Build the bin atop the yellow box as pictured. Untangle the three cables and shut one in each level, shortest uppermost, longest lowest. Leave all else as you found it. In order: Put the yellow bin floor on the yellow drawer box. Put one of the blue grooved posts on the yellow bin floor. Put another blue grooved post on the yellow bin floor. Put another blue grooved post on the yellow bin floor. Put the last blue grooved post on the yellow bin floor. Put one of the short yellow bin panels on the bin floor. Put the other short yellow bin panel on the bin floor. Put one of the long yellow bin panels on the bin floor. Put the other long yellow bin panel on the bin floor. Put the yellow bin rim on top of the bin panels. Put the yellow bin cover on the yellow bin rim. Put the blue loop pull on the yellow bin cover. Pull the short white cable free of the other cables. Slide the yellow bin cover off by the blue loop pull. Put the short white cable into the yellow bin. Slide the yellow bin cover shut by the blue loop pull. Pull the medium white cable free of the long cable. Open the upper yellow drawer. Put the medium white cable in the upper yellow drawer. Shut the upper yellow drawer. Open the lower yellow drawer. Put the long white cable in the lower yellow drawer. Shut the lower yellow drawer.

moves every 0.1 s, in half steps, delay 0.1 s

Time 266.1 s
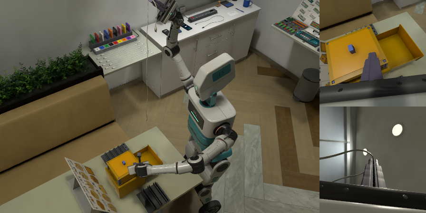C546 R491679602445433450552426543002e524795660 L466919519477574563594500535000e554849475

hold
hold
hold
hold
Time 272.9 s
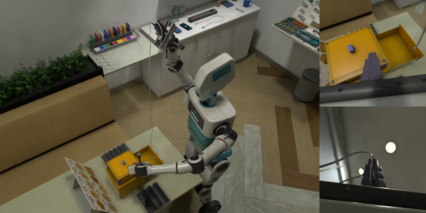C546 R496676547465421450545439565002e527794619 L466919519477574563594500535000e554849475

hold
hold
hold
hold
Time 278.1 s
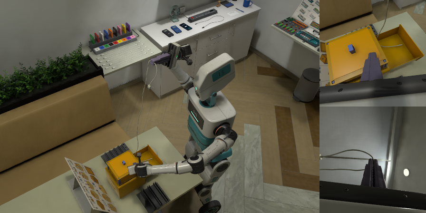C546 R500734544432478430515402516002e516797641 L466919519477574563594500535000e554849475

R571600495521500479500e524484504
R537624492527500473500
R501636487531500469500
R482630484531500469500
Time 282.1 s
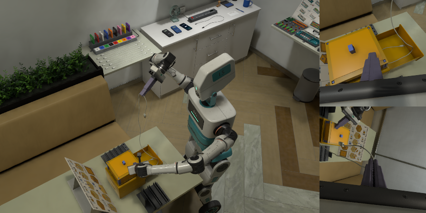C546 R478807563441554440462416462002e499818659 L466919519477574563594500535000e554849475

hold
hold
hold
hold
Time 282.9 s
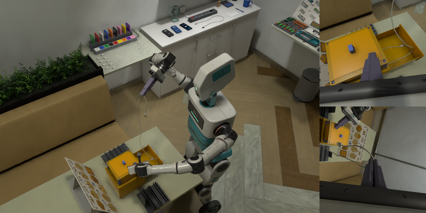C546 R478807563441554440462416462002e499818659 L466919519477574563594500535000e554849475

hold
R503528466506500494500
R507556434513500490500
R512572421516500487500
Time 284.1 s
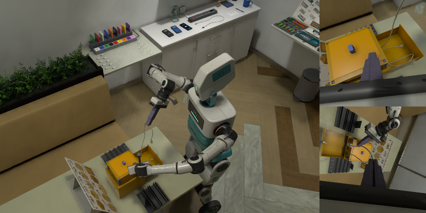C546 R487842537456578456446438443002e495820632 L466919519477574563594500535000e554849475

hold
hold
hold
hold
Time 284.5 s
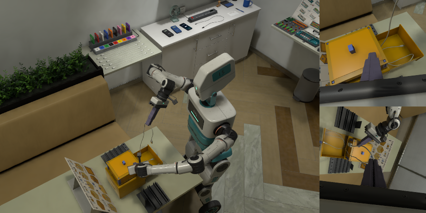C546 R487842537457578455446438444002e495820633 L466919519477574563594500535000e554849475

hold
R527510538503500497500
R551524577506500494500
R555542592509500492500
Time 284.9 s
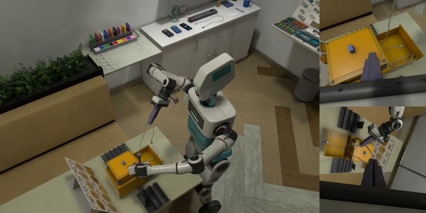C546 R491844542457579456445439443002e495820635 L466919519477574564594500535000e554849475

R546564584514500486500
R527590558520500480500
R507610533524500476500
R491618511524500476500
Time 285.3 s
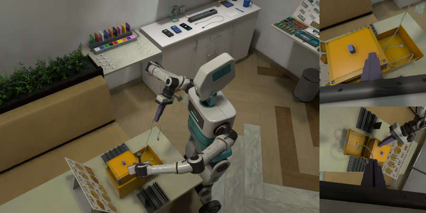C546 R499862558469589467438454436002e491827645 L466919519476574563594500535000e554849475

R484608499521500479500
R490566496514500489500
R497522497
R500500500500500500500
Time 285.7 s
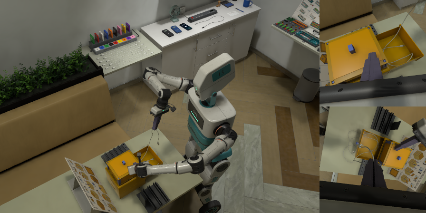C546 R497877558478595477435468432002e488834642 L466919519477574563594500535000e554849475

hold
hold
hold
hold
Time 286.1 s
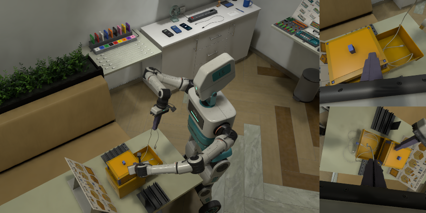C546 R497877558478595477434468432002e488834642 L466919519477574563594500535000e554849475

hold
hold
R475510463503500497500
R451522425504500496500
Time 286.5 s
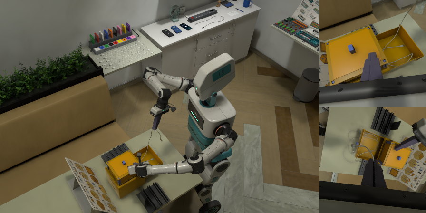C546 R496877557478595477434468432002e488834642 L466919519477574563594500535000e554849475

R442538413507500493500
R447552423509500492500
R458574443510500490500
R473592462510500490500
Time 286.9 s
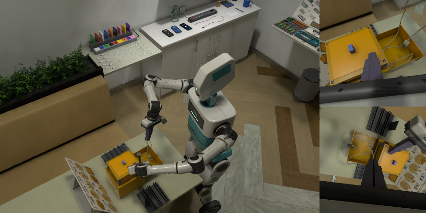C546 R485886541485597484432478430002e488838626 L466919519477574563594500535000e554849475

R487604482
R496602496
R500566500500500500500
hold
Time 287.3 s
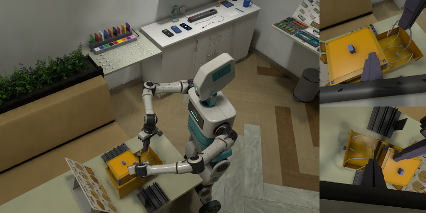C546 R483908537488598487432483429002e487849620 L466919519477574563594500535000e554849475

hold
hold
hold
hold
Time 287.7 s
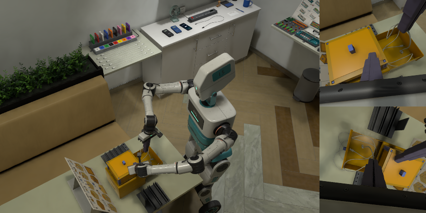C546 R483908537488599488432483429002e487849620 L466919519477574563594500535000e554849475

hold
hold
hold
R492538503
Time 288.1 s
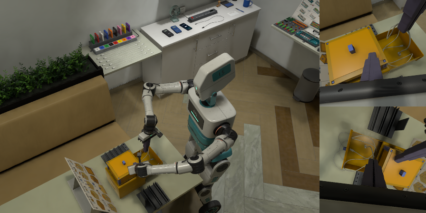C546 R483908537488599488432483429002e487849620 L466919519477574563594500535000e554849475

R486574506
R486590508
R490588507
R497588508
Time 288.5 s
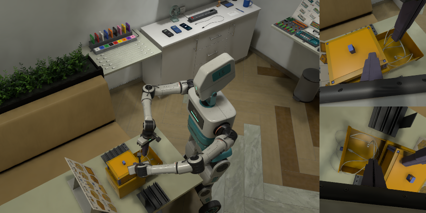C546 R480923538488599488432483429002e486856621 L466919519477574563594500535000e554849475

R501586510
R503578511e499528510
R504570510e500526506
R504564507
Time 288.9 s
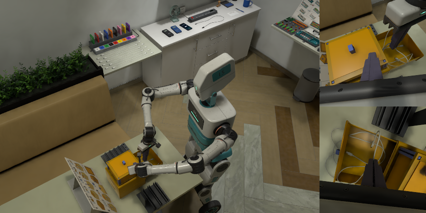C546 R481941541488599488432483429002e485864623 L466919519477574563594500535000e554849475

R504560504
R503538503
hold
hold
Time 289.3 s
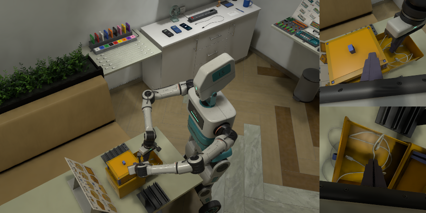C546 R482951542488599488432483429002e486870623 L466919519477574563594500535000e554849475

hold
hold
R500500500500500500524
hold
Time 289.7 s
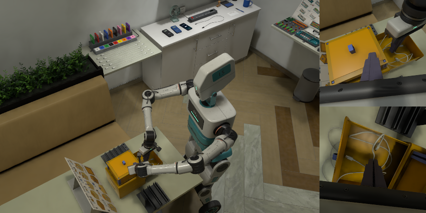C546 R482951542488599488432483429002e486870624 L466919519477574563594500535000e554849475

hold
hold
hold
hold
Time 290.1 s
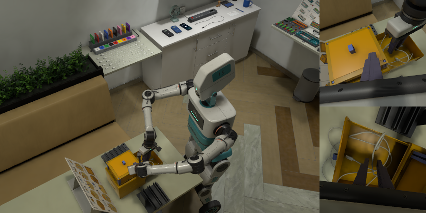C546 R482951542488599488432483429026e486870624 L466919519477574563594500535000e554849475

R500486500
R504456504
R507432510
R510426510500498500500
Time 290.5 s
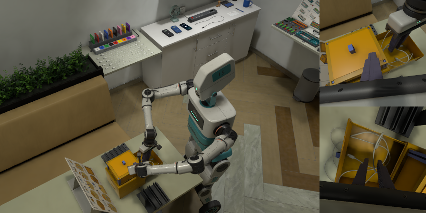C546 R482945542488598487432482429026e485868624 L466919519477574563594500535000e554849475

R510434510501486501540
R510448510507464504540
R507460510510448507540
R508464509510442507540
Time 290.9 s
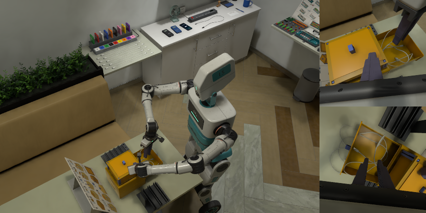C546 R484931545488598488446483417026e484860627 L466919519477574563594500535000e554849475

R508466509510440507540
R508466509508440506540
R508464509508440506540
R508464509508440509527
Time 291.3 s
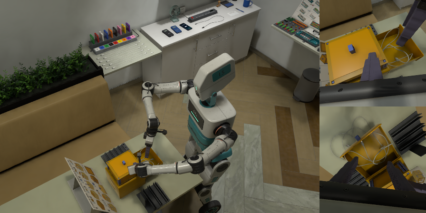C546 R486924547488599489488487401095e484856628 L466919519477574563594500535000e554849475

R510464510508442509500
R510466510510442507500
R508466509510440507500
R508464509510440507500
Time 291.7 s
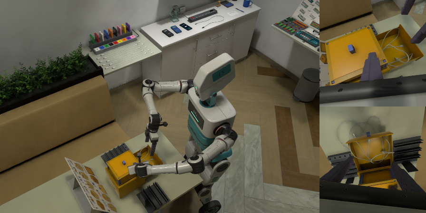C546 R489916549486598490533495406112e485851630 L466919519477574563594500535000e554849475

R506470509508452506500
R501486504504476501500e501488504
R500498500500494500500e501492501
hold
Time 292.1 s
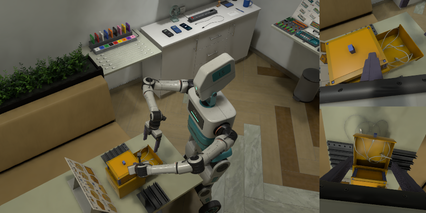C546 R490911550486598490558500419112e485847630 L466919519477574563594500535000e554849475

hold
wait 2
R500502500
R500504500
hold
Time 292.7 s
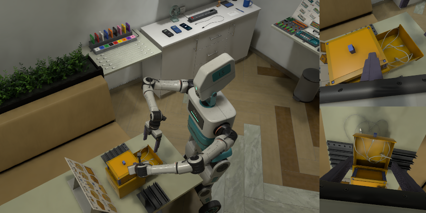C546 R490911550486598490558500418112e485847631 L466919519477574563594500535000e554849475

hold
hold
R500510492500526497460
R503520483500550494460
R504526479499560493460
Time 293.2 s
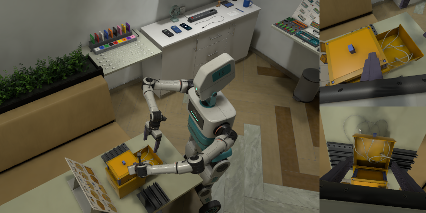C546 R490912549486599491552499414112e485847629 L466919519477574563594500535000e554849475

R504524479499560493460
R504524479499560493460
R504524479499560493460
R504524479499560493460
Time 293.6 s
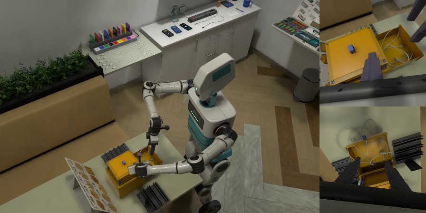C546 R491917545488599496509497400072e486850622 L466919519477574563594500535000e554849475

R506524477497560492465
R506526477497560492500
R506524477499560493500
R504524479499560493500
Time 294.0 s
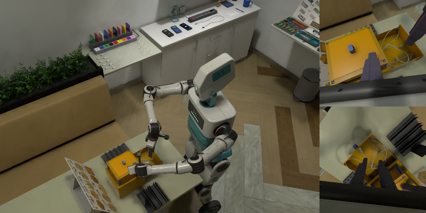C546 R492923540493600499464497407032e488853615 L466919519477574563594500535000e554849475

R504526479499558493500
R504530482499554493500
R504534484499546496500
R501546490499526499500
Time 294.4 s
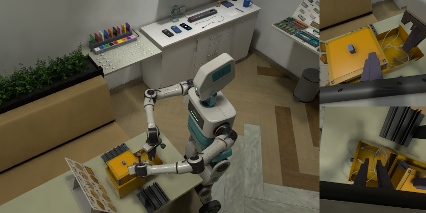C546 R493928536499600500428499431022e489857610 L466919519477574563594500535000e554849475

R500554494500508500478
R500536497
R499512499
hold
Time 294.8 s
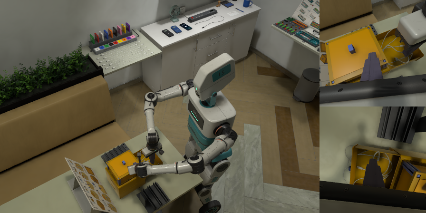C546 R494938534500600501420500440000e490862609 L466919519477574563594500535000e554849475

R500504503
R501516510
R503532520
R504538524
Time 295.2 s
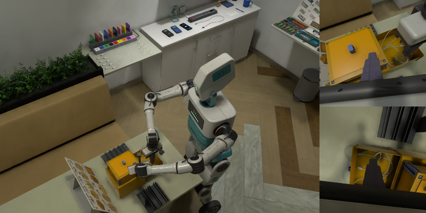C546 R494940536499600500420500440000e489864611 L466919519477574563594500535000e554849475

R506540525
R504540524
R504540524
R503540525
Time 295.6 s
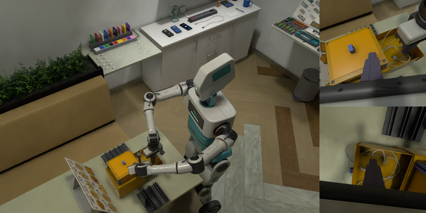C546 R495948540499600500420500440000e488867614 L466919519477574563594500535000e554849475

R503536523499500499518
R503522514
hold
hold
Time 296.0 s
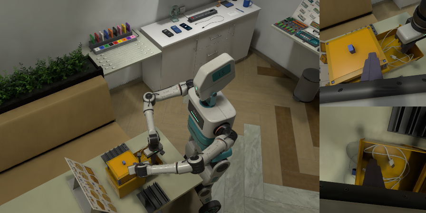C546 R496955545500600499420500440000e487870618 L466919519477574563594500535000e554849475

hold
hold
R499494499
R497464500
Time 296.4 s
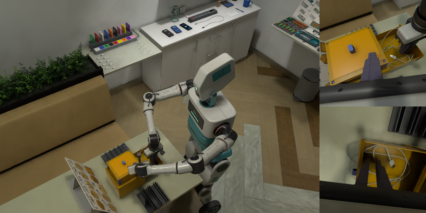C546 R496955545500600500420500440018e487870618 L466919519477574563594500535000e554849475

R499430501
R499416501501498501500
R499420501501492501540e496452501
R496440501501474501540e500460503 Le499498501
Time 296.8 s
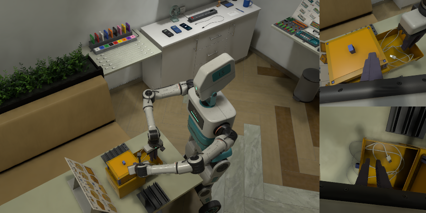C546 R495942545499600500420499440018e486864619 L466919519477574563594500535000e554849475

R493458504501454504540
R491468506501444507540
R491468506501442507540
R491468506501444507540
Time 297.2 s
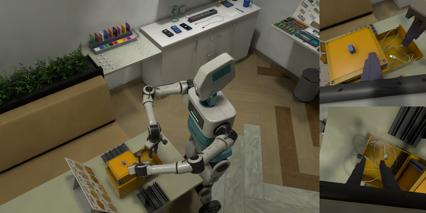C546 R494931546496600500442498419052e486857620 L466919519477574563594500535000e554849475

R491468506501444507540
R491468506501442507521
R491470506501442507500
R491468506501444507500
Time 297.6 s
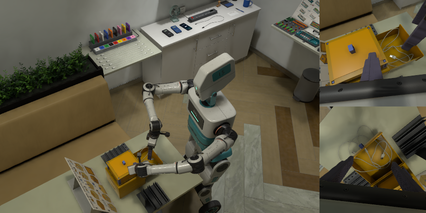C546 R493924547491600498481496402112e486852623 L466919519477574563594500535000e554849475

R491468506501444507500
R493468504501444507500
R493468504501442507500
R493468504501442507500
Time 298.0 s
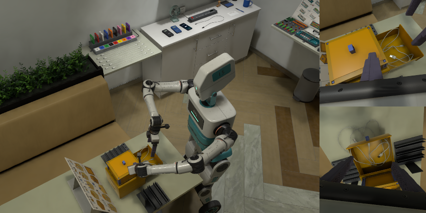C546 R491917549487599494524497403112e485849627 L466919519477574563594500535000e554849475

R493472504503448506500
R494482503501468504500
hold
R499500499500498500500
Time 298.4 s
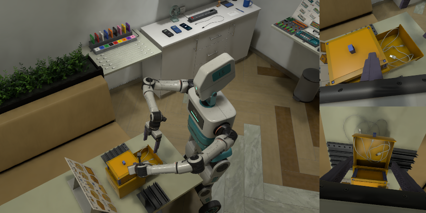C546 R490911550485598490557500418112e485847630 L466919519477574563594500535000e554849475

hold
hold
R524534518494502508460
R549566536489502517460
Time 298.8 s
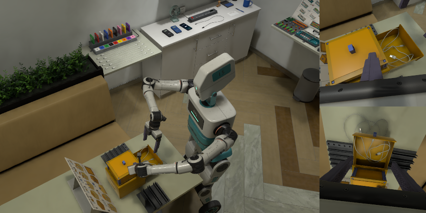C546 R490911549485598490558500418112e485847630 L466919519477574563594500535000e554849475

R559578543486500520460
R558578541486500520460
R549580536487500518470
R539582526489500514500e499542487
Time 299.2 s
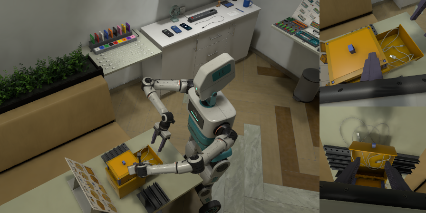C546 R501927558471594481557500418072e484853636 L466919519477574563594500535000e554849475

R520586511
R500586500499500501500
R484576490
R475556483
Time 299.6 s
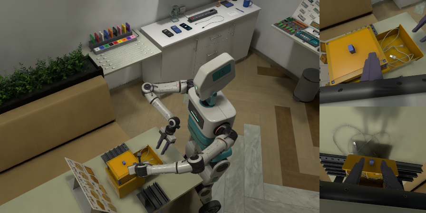C546 R506945561465591476557500418048e484864633 L466919519477574563594500535000e554849475

R462530473
R451510464e499494496
R441500457e500488489
R431498453e500488489
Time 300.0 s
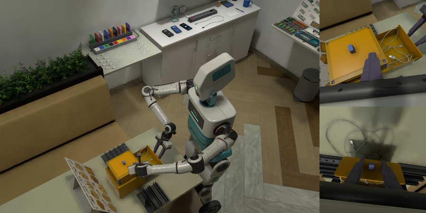C546 R498953556466591476557500418048e484867632 L466919519477574563594500535000e554849475

R430498452
R432498452
R437500456
R444500460
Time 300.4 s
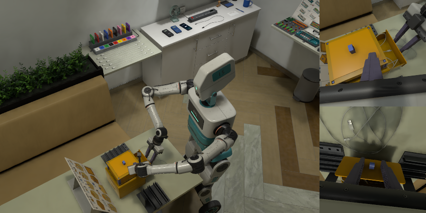C546 R484953545466591476557500418048e484866628 L466919519477574563594500535000e554849475

R455500469
R469500477
R477500486
R484500490
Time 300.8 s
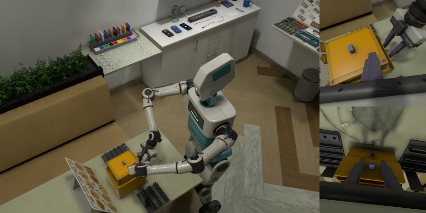C546 R474953539466591476557500418048e485867625 L466919519477574563594500535000e554849475

R490502493
R492502494
hold
R501496501
